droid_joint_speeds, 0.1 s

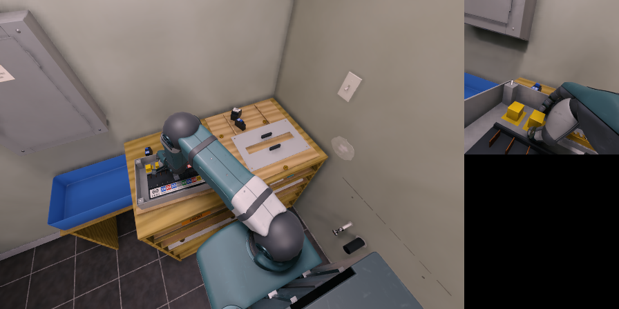R joints -22 65 96 -37 34, 656 274 48, 23 46 -86, 97 -9 21, 21, tips 15 22 124, 15 72 126, 6 44 73. Torso joints 748. Base. Head -24 54. Camera 7 143 870, 54 -24 -81, -41 -91 0

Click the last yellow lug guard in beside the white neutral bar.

[0.01, -0.09, 0.05, 0.04, 0.00, 0.78, 0.000, 0.000, 0.000, 0.000, 0.000, 0.000, 0.000, 0.000, 0.000, 0.000, 0.000, 0.000, 0.00, 0.00, 0.00]
